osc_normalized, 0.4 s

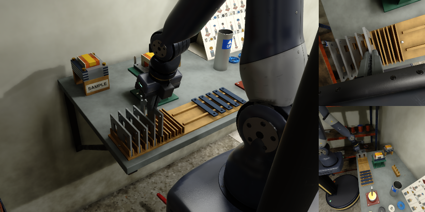R 404 43 103, 32 0 -95, 0 -100 0, 5. Base. Camera -153 405 566, 67 -47 -58, -56 -83 1

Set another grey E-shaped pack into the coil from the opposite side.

[0.011, -0.372, 0.248, 0.201, 0.009, 0.000, 1.00, 0.000, 0.000, 0.000]
